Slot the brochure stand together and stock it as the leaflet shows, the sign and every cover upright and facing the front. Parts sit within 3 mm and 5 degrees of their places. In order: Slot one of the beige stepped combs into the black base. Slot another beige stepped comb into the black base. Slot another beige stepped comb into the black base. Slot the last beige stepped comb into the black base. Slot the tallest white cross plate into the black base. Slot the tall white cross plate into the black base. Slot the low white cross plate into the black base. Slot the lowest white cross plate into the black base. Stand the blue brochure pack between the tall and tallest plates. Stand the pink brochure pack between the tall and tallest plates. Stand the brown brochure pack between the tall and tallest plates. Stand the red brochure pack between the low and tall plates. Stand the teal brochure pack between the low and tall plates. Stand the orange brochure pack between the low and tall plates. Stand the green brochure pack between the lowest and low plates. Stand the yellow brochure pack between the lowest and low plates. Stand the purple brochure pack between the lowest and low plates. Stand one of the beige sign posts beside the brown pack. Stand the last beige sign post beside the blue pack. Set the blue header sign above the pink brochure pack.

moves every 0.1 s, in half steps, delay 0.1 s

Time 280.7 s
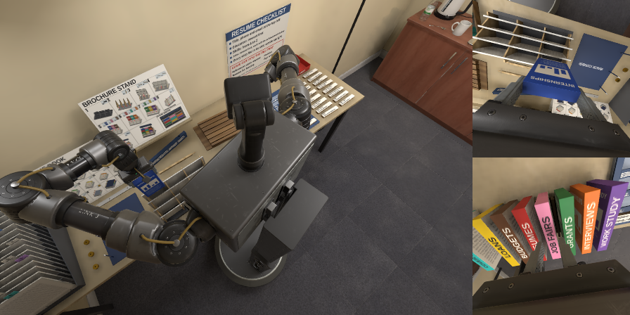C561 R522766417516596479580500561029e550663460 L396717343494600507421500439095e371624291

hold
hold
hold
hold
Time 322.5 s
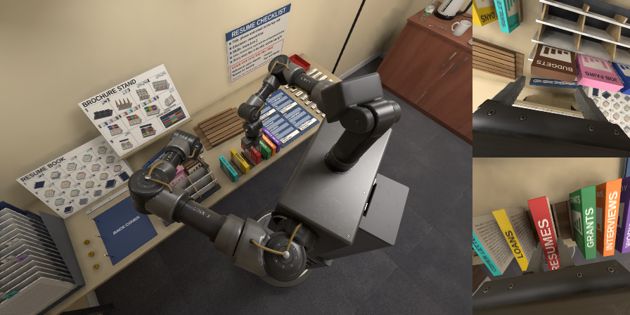C561 R515765409500600500580500560023e547665451 L438728377474590534421501439098e439639301

R466432507517476513500 L520424545515518483500
R443442509526462522500 L528424566520526474500
R423442512531450532500 L533422578523532468500
R413438511531442540500 L535422577523532466500
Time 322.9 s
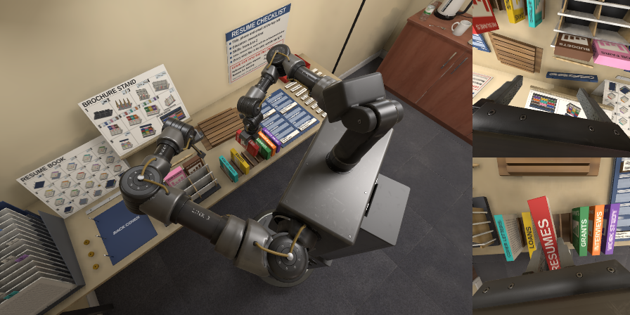C561 R508749411489599512568499574023e542654450 L443711387490588546415516450110e438631297

R410434509530438546500e515478513 L534430567520528470500
R418438507524442546500 L526450548512520479500
R428444504516450545500 L516472529507512487500
R438450503509456541500 L507488513503506494500
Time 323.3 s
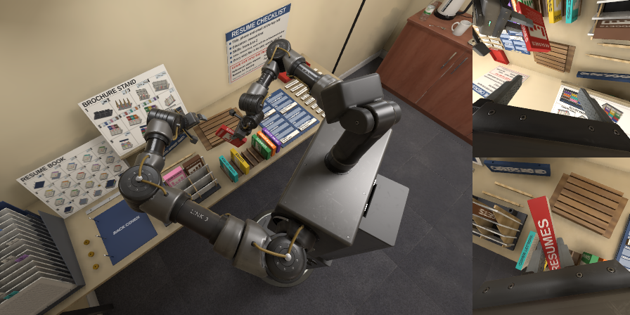C561 R489735412452586518529496595023e545650452 L449696400519581556413540472110e439631300

R440450501505456540500 L502494506
R438448501503456540500 L500496500502500500500
R438444501501456542500e586542517
R442444501497458542500e559526509
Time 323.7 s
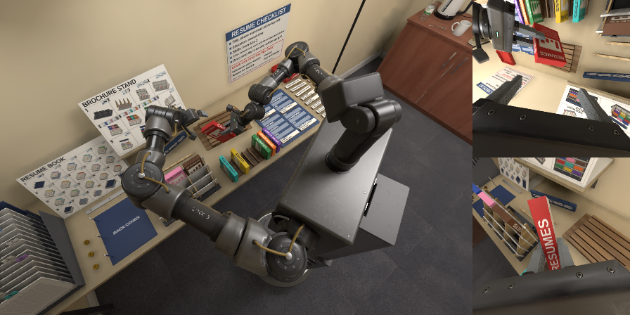C561 R475726412426568501498496600023e566660460 L450694403523579557413543475110e439632300

R448450500495462539500e536522503
R464462499494474529500e520518500
R482478501495486516500e510512499
R492490501499494508500e504504500
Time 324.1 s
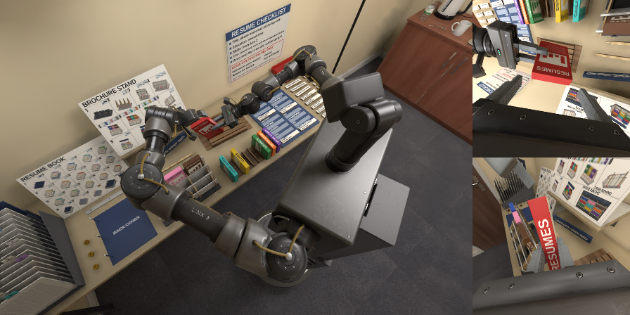C561 R464716412414547478472494596023e575664462 L450694402522579557413543475110e439632300

hold
hold
hold
hold
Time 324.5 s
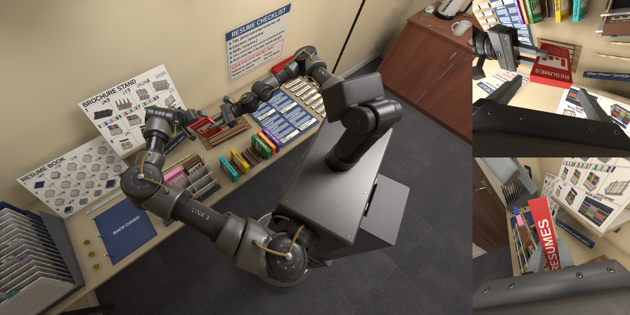C561 R463715412413544476470494595023e575665461 L450694402522579557413543475110e439632300

hold
L502500500
hold
hold
L502508506
